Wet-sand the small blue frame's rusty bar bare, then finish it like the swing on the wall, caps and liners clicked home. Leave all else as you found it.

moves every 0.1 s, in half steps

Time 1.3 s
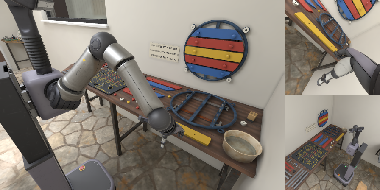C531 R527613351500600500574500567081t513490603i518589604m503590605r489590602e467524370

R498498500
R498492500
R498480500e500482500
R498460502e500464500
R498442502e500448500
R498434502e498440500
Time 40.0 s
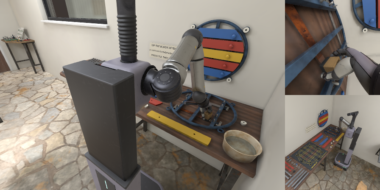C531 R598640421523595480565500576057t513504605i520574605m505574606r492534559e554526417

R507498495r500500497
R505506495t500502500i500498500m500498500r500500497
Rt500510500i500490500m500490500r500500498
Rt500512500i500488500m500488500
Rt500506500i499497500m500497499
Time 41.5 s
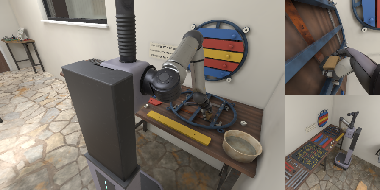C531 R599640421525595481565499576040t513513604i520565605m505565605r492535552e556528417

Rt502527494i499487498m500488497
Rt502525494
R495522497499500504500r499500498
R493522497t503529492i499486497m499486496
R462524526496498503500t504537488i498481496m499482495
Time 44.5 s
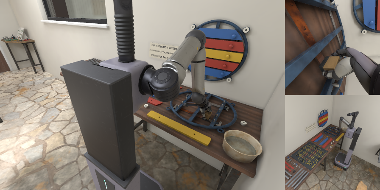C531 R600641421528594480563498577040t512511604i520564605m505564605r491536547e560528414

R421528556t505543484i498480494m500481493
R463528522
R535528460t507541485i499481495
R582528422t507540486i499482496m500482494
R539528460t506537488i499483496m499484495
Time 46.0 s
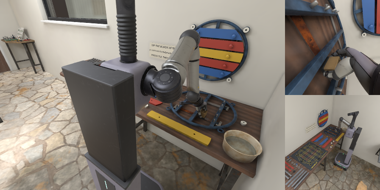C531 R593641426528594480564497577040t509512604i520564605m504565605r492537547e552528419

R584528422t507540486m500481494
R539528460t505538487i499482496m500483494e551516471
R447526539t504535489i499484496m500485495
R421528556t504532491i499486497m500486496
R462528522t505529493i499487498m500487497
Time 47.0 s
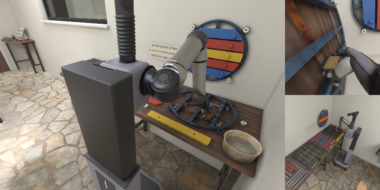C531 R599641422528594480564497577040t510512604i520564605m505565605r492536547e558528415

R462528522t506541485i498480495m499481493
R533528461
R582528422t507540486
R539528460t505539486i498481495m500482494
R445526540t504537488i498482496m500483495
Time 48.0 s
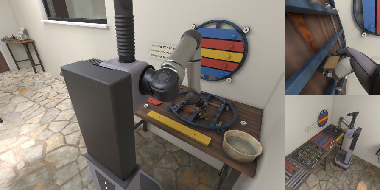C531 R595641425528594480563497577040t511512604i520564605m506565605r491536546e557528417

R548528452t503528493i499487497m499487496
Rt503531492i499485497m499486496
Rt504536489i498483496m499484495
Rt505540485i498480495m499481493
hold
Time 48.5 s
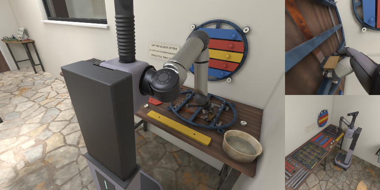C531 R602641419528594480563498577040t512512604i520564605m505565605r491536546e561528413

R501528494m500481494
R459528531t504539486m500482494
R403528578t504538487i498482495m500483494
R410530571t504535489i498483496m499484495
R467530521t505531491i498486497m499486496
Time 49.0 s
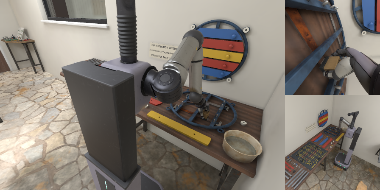C531 R594641426528594481564497577040t510512604i520564605m505565605r492537547e553528419

R540530457t505527494i499488498m500488497
R590530417t505524495i499489498m500489497
R540530457
R444528538t503526494i499488498m500488497
R421530556t504535490i499484497m500484496
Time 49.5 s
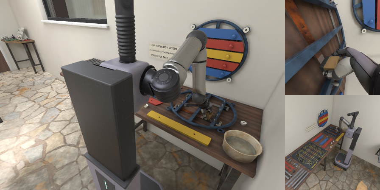C531 R599641422528594480564497577040t511512604i520564605m505565605r492536546e558528416

R462528522t506542485i498480495m499480493
R533530463t507542484i498479495
R582530422t507542484i498478495m499479493
R539530460t505541485i498479495
R445528540t504540486m500481494
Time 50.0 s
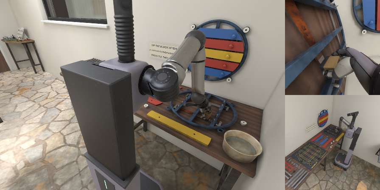C531 R600641421528594480563497577040t512512604i520564605m505564605r491536546e560528414

R421530554t504537488i498481495m500482494
R463530522t505532491i499484497m500484496
R535530460t505527493i500487497m500487496
R582530422t505523495i500489498m500489497
R539530460t503521496i499490498m500490497
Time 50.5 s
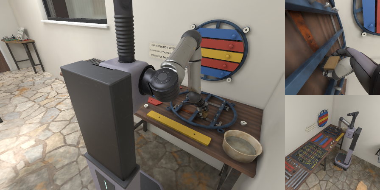C531 R597641423528594480563497577040t512512604i520564605m505565605r491536546e557528416

R445528540t503524495i499488498m500489497
R421530554t504533491i498484496m499485495
R462528522t506541486i498480495m499481493
R533528461t507543483i498478494m499479492
R582530422t507543483
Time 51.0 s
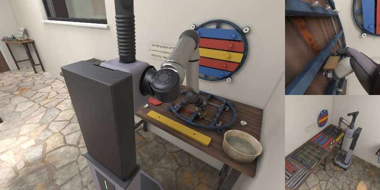C531 R594641426528594481563497577040t511512604i520564605m505564605r492536546e554528418

R539530462t506542484m500480493
R445528540t505541485i498479495
R421528556t504538488i499481496m500482495
R462528522t505533491i499484497m500485496
R533530461t505527494i499487498m500487497
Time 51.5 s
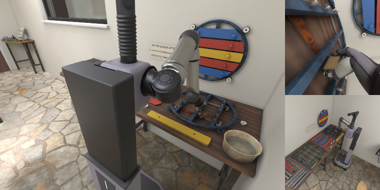C531 R593641426528594480564497577040t509512604i520564605m505565605r492536546e552528420

R582530422t504522496i499490498m500490497
R537530462t503518497i499492499m499492498
R445528540t503519497m499491498e458514535
R421528556t503528494i499487498m499488497
R462528522t506539487i498481495m500481494r500500501
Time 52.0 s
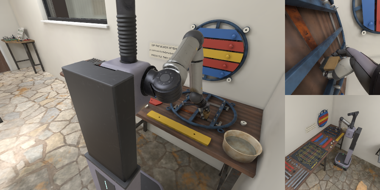C531 R595641425528594481564497577041t510511604i520564605m505565605r492536546e553528419

R533528463t507544483i498478494m500479492
R582530422
R537528462
R445528540t505542484i498479494m499480493
R421530556t505537488i498482496m499483495
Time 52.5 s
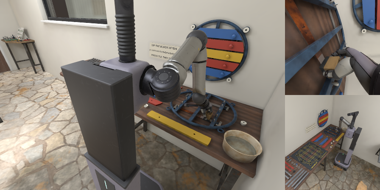C531 R599641422528594480564497577039t510512604i520564605m506564605r492536546e558528416

R462528522t505531492i499485497m499486496
R533528463t505525495i499489498m499489497
R582528422t504519497i500491499m500491498
R539530462t503516498i499493499m500493498
R445528540t502518497i499492499m500492498
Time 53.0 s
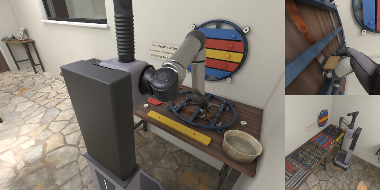C531 R600641421528594480563497577041t511511604i520564605m506565605r492536546e560528414

R420528557t503527494i499487498m499488497
R462528522t506539487i499481495m499482494
R533528463t507544483i498478494m499479492
R582528422m500478492
R537528462m500479492
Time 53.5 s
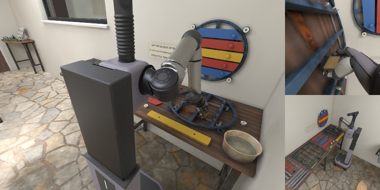C531 R597641423528594480563497577040t511512604i520564605m505564605r492536546e558528416

R445528540t505541484i498479494m499480493
R421530556t505537488i498482496m499483495
R462528524t505530492i499485497m499486496
R533528463t504524495i499488498m500489497
R582528422t504519497i500491499m500491498
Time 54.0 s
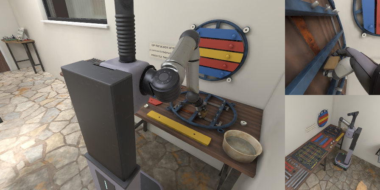C531 R594641426528594480564497577040t511512604i520564606m505565605r492536546e554528418

R537528462t503516498i500492499m500492498
R443528540
R420528557t503525495i499488498m500489497
R460528522t505536490i498483496m500483495
R523528471t507544483i498478494m499479492
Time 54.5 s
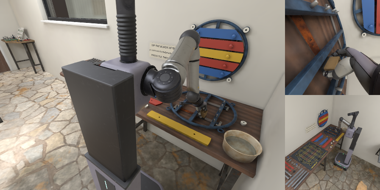C531 R593641426528594480564497577040t510512604i520564606m506565605r492536546e552528419

R562528441
R565530438
R548530454t505542484i497479494
Rt504538487i498481495m500482494
Rt503531492i498485497m500486496
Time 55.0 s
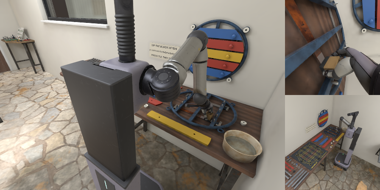C531 R601641420528594480563497577040t512512605i520564605m505564605r492536546e560528414

Rt503524495i499488498m500489497
Rt502519497i499491499m500492498
Rt502514498i499494499m500494499
R485522507
R461512528t503521496i499490498m499491498
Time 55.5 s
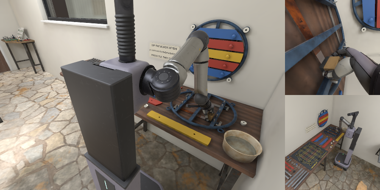C531 R602641419528594480564497577041t511511605i520565605m506565605r492536546e561528414

R456492533t504532491i499484496m499485495r499500502
R465466527t506544483i498477494m499478492
R484432511r499500501
R501400494
R520400466t506542484i498478494
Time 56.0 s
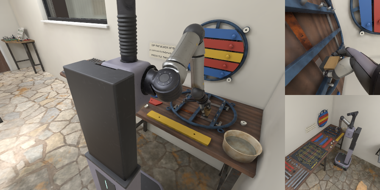C531 R597633423526594479564500577040t511513604i520565605m505565605r491536547e553519413

R540418437t505537487i498481495m500481493
R562448402500500502500t504530491i498484496m500485495r500501499
R579474374t503524495i498488498m500488497
R574490349t502519496i499490498m499490497
R561498333t502517497i499492499m499492498
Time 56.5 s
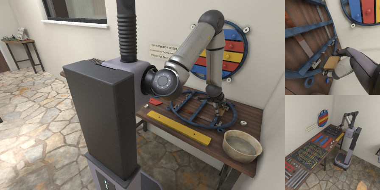C531 R609622404525595480564500577041t512512605i520565605m506565605r491537546e563509392

R537498326500500502500
R516498324t502523495i499488498m500489497r500499501
R501500343t503534490i498482496m500483495
R493502371t504543483i498477494m499478492e508504417
R493502416t505544483e503504463
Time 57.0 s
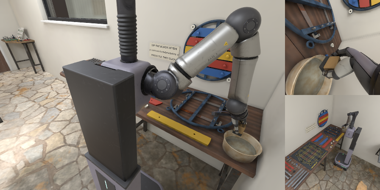C531 R614622372524595480564500577040t512512604i520564605m505565605r491536547e571508364

R495500456500500500500t505543483e502504491
Rt505541484i497479494m500479492
Rt504536488i498481495m500482494
Rt503530492i498485497m500486496
R498498500t502524495i499488498m500488497
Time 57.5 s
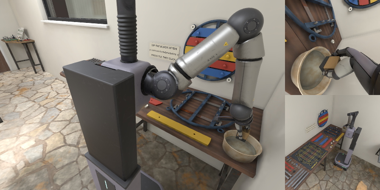C531 R613622366524595481564500577040t512512604i520565605m505565605r491536547e571508362

Rt501518497i499491499m500491498r500501499
R498520500t501515498i499493499m500493498
R498548502
R498576502t502523496i499489498m499490497r500500501
R498592502t503534490i498483496m499484495r500499501
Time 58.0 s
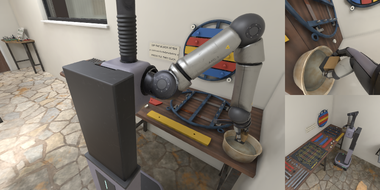C531 R613628366524595480564500577041t511511605i520565606m505565605r491537546e575513363

R498580500t505544483i498478494m499479492
R498558500i498477494m499478492
R498512500
R498466500t506542484i498478494
R498432500t505538487i498480495m500480494
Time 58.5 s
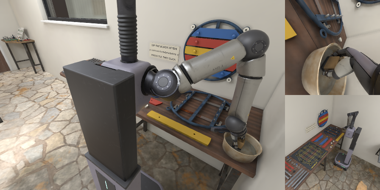C531 R614637366524595480564500577040t511513605i520564605m505565605r491536547e581521363

R498416502t504531491i498483496m500484495r500501499
R497420515t503524495i498487498m500487497
R501430536t502519497i499490499m500490498
R503452575498502498500t501515498i499491499m500492498
R507472617t501514498i499492499m500493498
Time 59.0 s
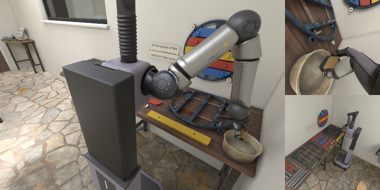C531 R614622371524595480564500577041t512511605i520564606m506565606r491537546e571509367

R497488651495502497500t501516498m499492498r500500501
R485496672497502496500t502524495i499488498m499489497r500499501
R460500677497502496500t504536490i498482496m499483495r500499502
R437502674497502496500t505546481i498476493m499477491r500499501
R421512656t505545482
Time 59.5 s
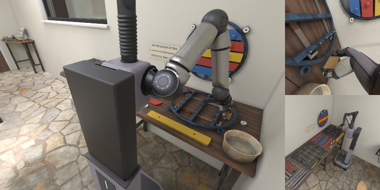C531 R612621399526594478565500576040t512512605i520564606m505564606r491536548e561509395

R419528634499502496500t505543483i498477493m500478492r500501499
R434556597t504540486i497479494m500480493
R457582560t503533490i498483496m500483495
R477590529500500500500t502526494i498487497m499487496
R490584510t502520496i499490498m500490497
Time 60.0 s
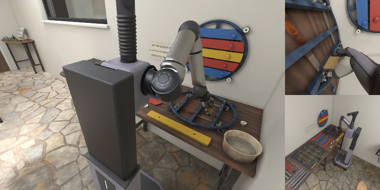C531 R599632421527593476566500575040t511512605i520564606m505564606r491537547e549520416

R498570498t502516497i499492498m500492498
R501560494t501514498i499493499m500493498
R470548522t501516498i499492499m500492498
R422534560t502526495i499488498m500488497r500499501e456526535
R431532552t504539488i498481495m499482494e485514515
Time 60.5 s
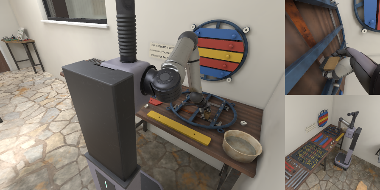C531 R597641424529593477566498575041t511510605i520564605m506564605r492536547e550529422

R483530507t506547481i498476493m499477491e539510482
R548530454r499500500
R590530419t507545482i497477494m499478492
R543530461t506543484i497479494m499480493r500501500
R447530539t504536489i498483496m499483495r500501499e456516533
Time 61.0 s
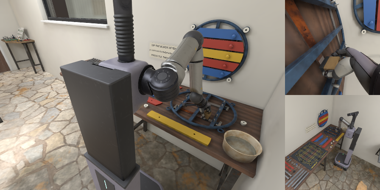C531 R600641422530593478565497576039t512511605i520563605m506563605r491536547e558529416

R423530554t503528493i499487497m499487496e452512536
R461530520t503522496i499490498m499490497e505512503
R531530461t504518498i499492499m500492498e571516459
R582530422t503515498i499494499m500493498e601518435
R539530460t502515498m500494499r500500501e548518476
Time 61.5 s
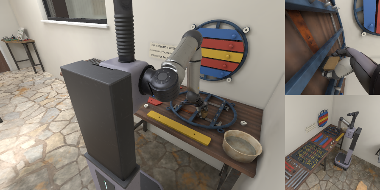C531 R595641425530593478565497576041t512510605i521563605m506563605r492536546e558528416

R446530537t501523496i499490498m499491498e452516538
R421530554497500507500t503535491i498484497m499485496r500500502e435516552
R463530520t506547482i497477494m499478492
R531530461i497477493m499477491
R582530422i498477493m499478491r499500499
